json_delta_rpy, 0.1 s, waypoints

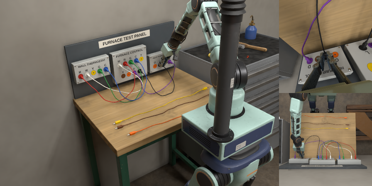R 725 -182 92, 58 0 -82, -1 100 0, 11. Base. Camera -622 742 785, 77 -42 -48, -51 -86 -6

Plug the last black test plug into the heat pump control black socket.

{"arm": {"position": {"x": -0.9, "y": 1.2, "z": 0.3}, "grip": 0.00}, "base": {"forward": 0.1, "left": 0.0, "turn_left": 0.0}}
